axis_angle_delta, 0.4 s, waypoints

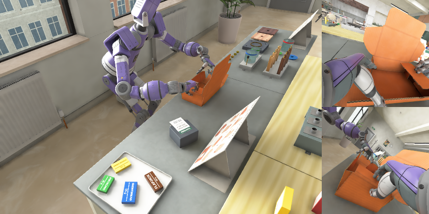R 553 -114 82, 23 41 -88, 26 85 47, 35, tips 15 29 124, 24 80 125, 6 79 124, -10 40 66. L 555 139 76, -1 -79 -61, -100 4 -3, 96, tips 14 25 118, 23 -94 127, 4 -106 126, -10 -40 66. Base. Camera 970 -1257 925, -39 68 -62, 88 48 -3

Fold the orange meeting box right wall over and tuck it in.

right position: 0.2 0.0 -1.6; rotation: -0.81 0.41 0.41 16.5; gripper: 1.7; thumb: 0.0 0.4 -0.1; index: -0.1 -0.5 0.0; middle: 0.0 -0.3 0.1; ring: 0.0 0.0 -0.2
left position: 0.1 0.0 -0.3; rotation: -0.03 0.95 -0.31 0.8; thumb: 0.0 0.1 -0.1; index: -0.5 -0.6 -0.2; middle: 0.3 1.1 0.1; ring: 0.0 0.0 0.0
base: 0.0 0.0 0.0
